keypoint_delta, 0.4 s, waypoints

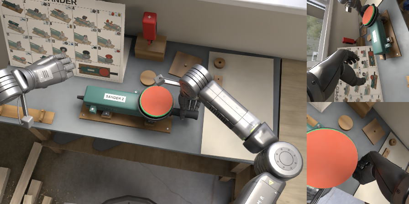R 103 1083 380, -8 83 -54, 12 55 83, 17, tips 16 30 124, 18 61 124, 4 62 125, -13 63 121, -27 61 109. L -284 921 441, -17 86 47, -94 0 -35, 63, tips 15 -8 124, 21 -86 126, 4 -86 126, -12 -86 121, -28 -88 109. Base. Camera 1143, 0 93 36, 100 0 0

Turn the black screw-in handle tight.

R502495503495496495498502503t500497499i499503500m500503500r500503500l500504500 L500500500495500498504500501t500500500m500500500r500500500l500500500 B500500500
